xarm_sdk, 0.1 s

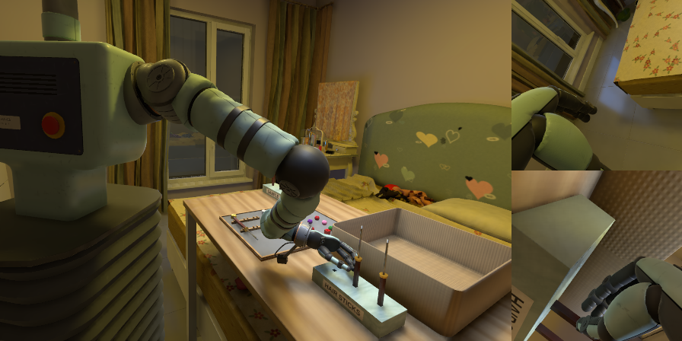R 82 -638 856, -77 -60 -22, 62 -78 0, 6, tips 12 29 105, 18 47 106, 3 47 105. L 446 399 1104, 0 0 -100, -100 0 0, 81, tips 13 10 103, 18 -89 104, 3 -90 105. Base. Camera -513 -500 1209, 96 15 -23, 17 -98 5
right.set_servo_cartesian([82.4, -637.7, 855.7, -179.0, 77.1, 39.3])
right.set_gripper_position(62)
right.move_thumb(12.3, 28.8, 104.5)
right.move_index(17.7, 47.1, 105.6)
right.move_middle(3.3, 47.4, 105.3)
left.set_servo_cartesian([446.1, 398.7, 1104.2, 179.9, 0.0, -90.0])
left.set_gripper_position(850)
left.move_thumb(12.8, 10.3, 103.3)
left.move_index(17.8, -89.0, 104.3)
left.move_middle(3.4, -89.5, 105.2)
base.move(0.0, 0.0, 0.0)

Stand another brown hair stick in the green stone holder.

right.set_servo_cartesian([116.0, -615.2, 866.0, -181.2, 72.1, 38.9])
right.set_gripper_position(163)
right.move_thumb(12.3, 22.8, 104.6)
right.move_index(17.7, 54.7, 105.6)
right.move_middle(3.3, 54.5, 105.4)
left.set_servo_cartesian([446.4, 398.9, 1103.6, 179.9, 0.0, -90.0])
base.move(0.0, 0.1, 0.0)
